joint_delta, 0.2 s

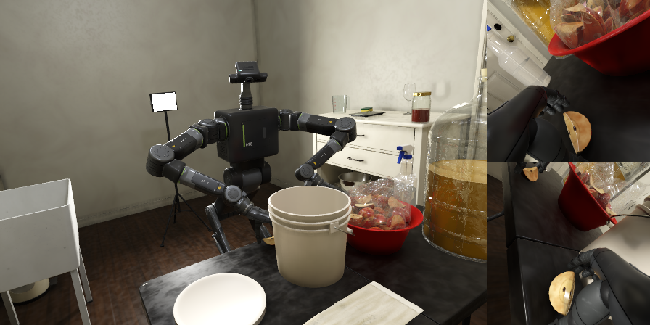R joints 77 60 -109 110 30 -17 36, 460 -184 27, 24 8 -97, 61 76 21, 87, tips 15 -5 124, 21 98 126, 4 98 125, -12 99 122, -27 95 107. L joints 87 25 -121 111 38 -99 142, 452 172 35, 16 14 -98, -71 -67 -21, 87, tips 15 4 124, 21 -98 126, 4 -98 125, -12 -99 122, -28 -99 105. Torso joints 263. Camera 1332 -743 595, -85 46 -25, 49 87 -8

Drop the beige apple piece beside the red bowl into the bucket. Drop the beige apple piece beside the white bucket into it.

R497499503498497500501499t500500500i500500499m500500500r500500500l500504498 L491496497488493507501499t500500500i500500500m500500499r500500500l500500500
